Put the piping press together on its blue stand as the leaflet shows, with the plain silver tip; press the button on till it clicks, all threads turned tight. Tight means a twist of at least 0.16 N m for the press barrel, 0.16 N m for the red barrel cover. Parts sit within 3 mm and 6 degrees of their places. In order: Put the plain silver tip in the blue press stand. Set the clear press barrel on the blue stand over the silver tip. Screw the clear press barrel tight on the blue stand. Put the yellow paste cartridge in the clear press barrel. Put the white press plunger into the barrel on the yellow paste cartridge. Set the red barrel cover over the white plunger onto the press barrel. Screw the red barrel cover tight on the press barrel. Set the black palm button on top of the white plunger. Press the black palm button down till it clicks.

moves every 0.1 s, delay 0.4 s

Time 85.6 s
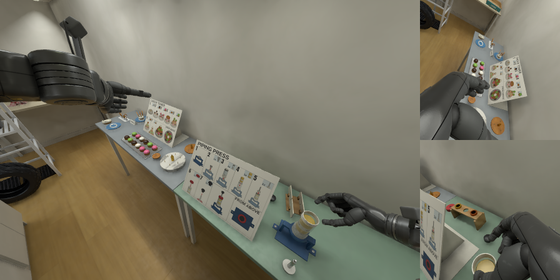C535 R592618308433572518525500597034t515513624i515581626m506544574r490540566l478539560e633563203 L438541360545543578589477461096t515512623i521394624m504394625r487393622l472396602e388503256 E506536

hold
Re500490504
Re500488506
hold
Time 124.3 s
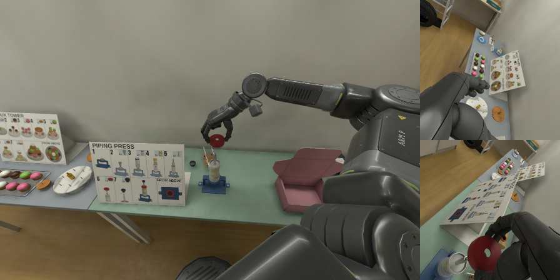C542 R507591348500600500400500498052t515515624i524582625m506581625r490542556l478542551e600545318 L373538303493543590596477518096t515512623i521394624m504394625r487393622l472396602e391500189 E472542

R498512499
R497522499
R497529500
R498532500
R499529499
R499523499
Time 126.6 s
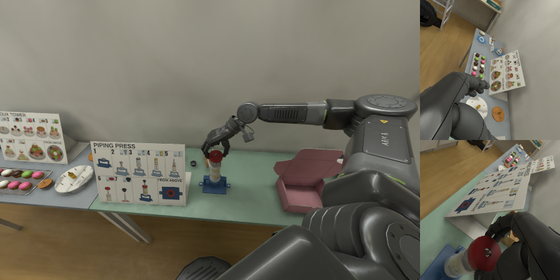C542 R505614348500600500400500498052t515515624i524582625m506581625r490542556l478542551e599550320 L373538303493543590596477518096t515512623i521394624m504394625r487393622l472396602e391500189 E472542

R500506499
R500506499
R500506500
R500505500
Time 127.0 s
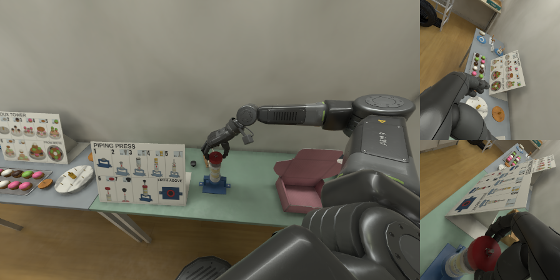C542 R506616348500600500400500498052t515515624i524582625m506581625r490542556l478542551e598550320 L373538303493543590596477518096t515512623i521394624m504394625r487393622l472396602e391500189 E472542

R500505500
R500505499
R500506500
R499506500
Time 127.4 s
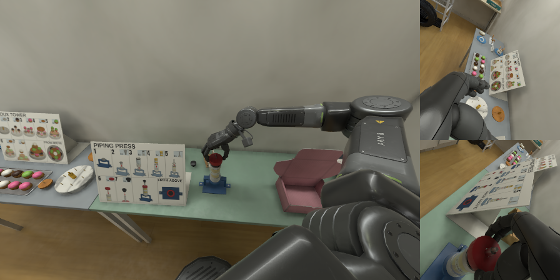C542 R506619348500600500400500498052t515515624i524582625m506581625r490542556l478542551e598551321 L373538303493543590596477518096t515512623i521394624m504394625r487393622l472396602e391500189 E472542

R499506500
R500506499
R500505499
R500505499
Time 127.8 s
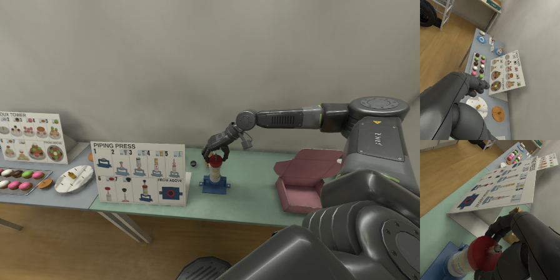C542 R506621348500600500400500498052t515515624i524582625m506581625r490542556l478542551e598552321 L373538303493543590596477518096t515512623i521394624m504394625r487393622l472396602e391500189 E472542

R500505500
R500506500
hold
hold
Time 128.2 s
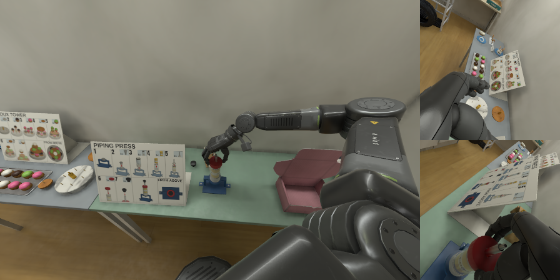C542 R505623348500600500400500498052t515515624i524582625m506581625r490542556l478542551e597553322 L373538303493543590596477518096t515512623i521394624m504394625r487393622l472396602e391500189 E472542

R500499499
hold
hold
hold
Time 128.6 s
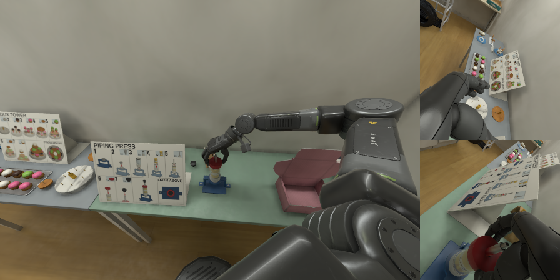C542 R505624348500600500400500498052t515514624i524582625m506581625r490542556l478542551e597553322 L373538303493543590596477518096t515512623i521394624m504394625r487393622l472396602e391500189 E472542

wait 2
R499500499
R499500498500502499500
R499500498501513499500
R499500498500525500500
R499500498500534500500e510506493
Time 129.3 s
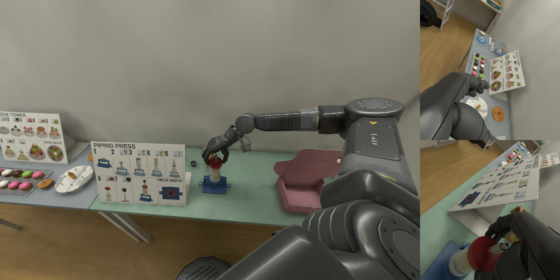C542 R506624348500600500400500498052t515514624i524582625m506581625r490542556l478542551e597553322 L373538303493543590596477518096t515512623i521394624m504394625r487393622l472396602e391500189 E472542

R499500498500537500500
R499500498500537500500e504513498
R499501499500539500500
R499500499500543500500
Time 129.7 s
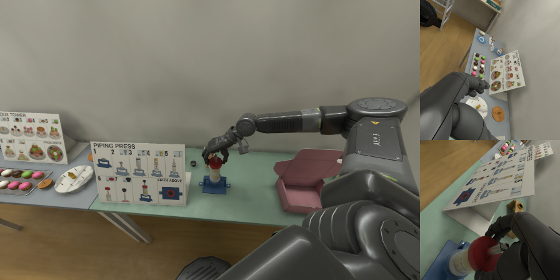C542 R505624348500600500402500518052t514514624i524581625m506581625r490542556l478542551e599553320 L373538303493543590596477518096t515512623i521394624m504394625r487393622l472396602e391500189 E472542

R499500499501547500500
R499500500501552500500
R499500500500556500500
R499500500500560500500e447505532
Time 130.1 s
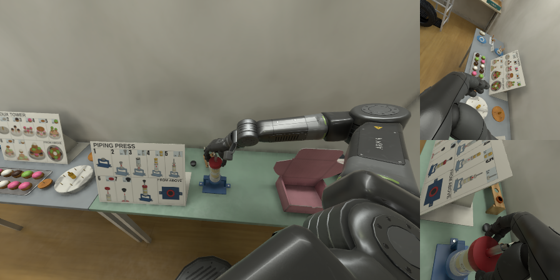C542 R505623348501600500422501562052t513514624i524581625m506581625r490542556l478542551e599556320 L373538303493543590596477518096t515512623i521394624m504394625r487393622l472396602e391500189 E472542

R500500500500560500500
R500500500501559499500e444506525
R500501500500559499500t504523496r500501500e446502520
R500501499500559499500e446489516
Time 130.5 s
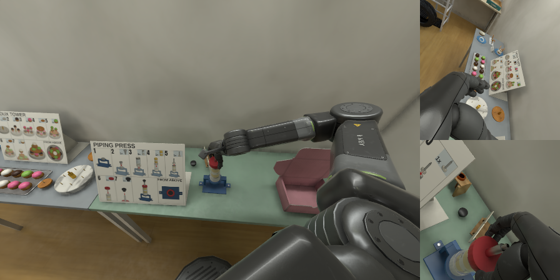C542 R505624348500600500479500598052t514514624i524581626m506581625r490542556l478542551e585558330 L373537303493543590596477518096t515512623i521394624m504394625r487393622l472396602e392499189 E472542

R500501499500558499500t503517498i498491499m500492498e450476511 Le501499500
R500500500500553499500t500506500i499497500m500497500r500499500e459471507
R501500500500546500500t499499500i500501500m500501500e469475503
R501500500500529500500t499499500m500501500
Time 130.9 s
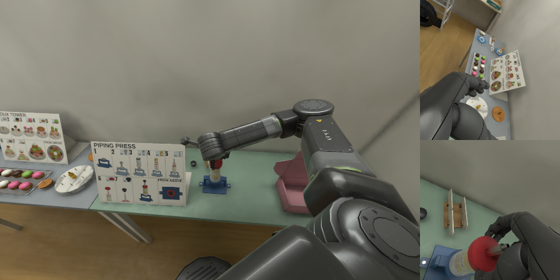C542 R505624348500600500553500585052t515514624i524581626m506581625r490543556l478542551e566559338 L373538303493543590596477518096t515512623i521394624m504394625r487393622l472396602e392500189 E472542

Rt500499500i500502500m500502500e491493500
Rt500498500i500502500m500502500
Rt500494500i500505500m500505500r500500501l500499501
Rt501492500r500498503
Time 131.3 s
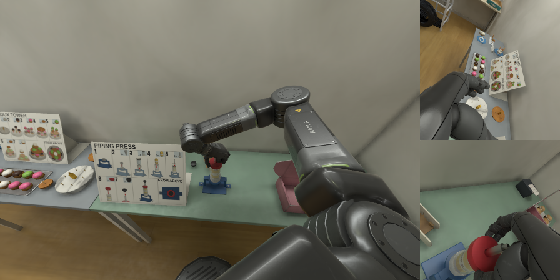C542 R505625348500600501594500535055t515512624i524583626m506582625r490542556l478542551e553551339 L373539303493543590596477518096t515512623i521394624m504394625r487393622l472396602e392500189 E472542

Rt501495500r500499506l501498505
Rl501499504
R501499500r500500503l501498504
Rr500500502l500500504
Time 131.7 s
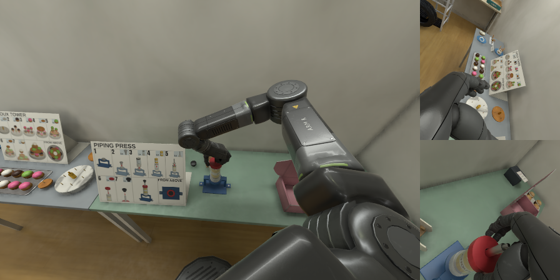C542 R505625348500600500596500529063t514508624i524587626m506586625r490542557l478541551e552549339 L373538303493543590596477518096t515512623i521394624m504394625r487393622l472396602e392499189 E472542

Rt500501500r500500502
R501499500r500500502l500500502
Rr500500502l501500501
Rr500500502
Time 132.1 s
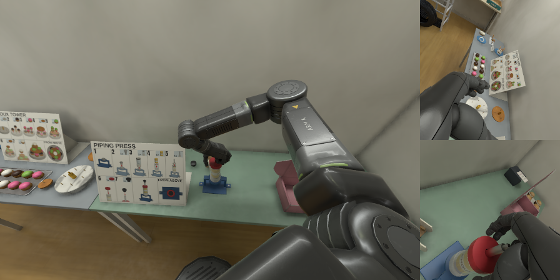C542 R505625348500600500596500530068t515505624i524588626m506588625r490541562l479539556e553549339 L373538303493543590596477518096t515512623i521394624m504394625r487393622l472396602e392499189 E472542

R501499500500492500500
R501499499500477500500
R501499499500461500500
R501500499500450500500e525489496
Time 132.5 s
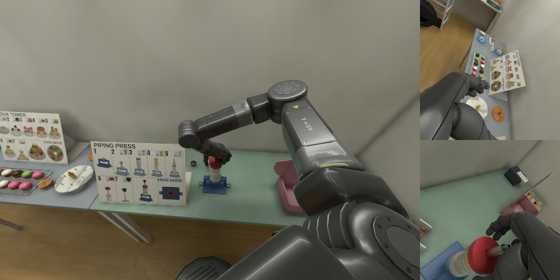C542 R505625348500600500596500530068t515505624i524588626m506588625r490541565l479539559e553549339 L373538303493543590596477518096t515512623i521394624m504394625r487393622l472396602e392499189 E472542

R501500499500444500500
R501499499500441500500e543489490
R501499499500441500500
R501499499500441500500e560506480
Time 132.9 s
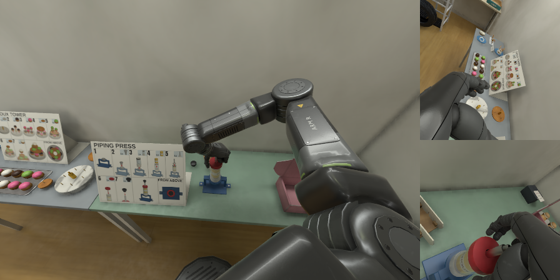C542 R506625348500600500575500567068t515505624i524588626m506588625r490541566l479539559e558547338 L373538303493543590596477518096t515512623i521394624m504394625r487393622l472396602e392499189 E472542

R501499499500441500500e565518474
R501499500500441500500
R501499501500443501500
R501499501500449501500
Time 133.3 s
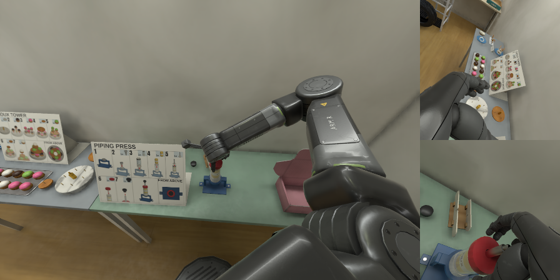C542 R505625348501600500506500600068t515505624i524588626m506588625r490541566l479539559e576546334 L373539303493543590596477518096t515512623i521394624m504394625r487393622l472396602e392500189 E472542

R501499500500454501500
R500499500500459501500
R499499501500464501500
R499499502500467500500
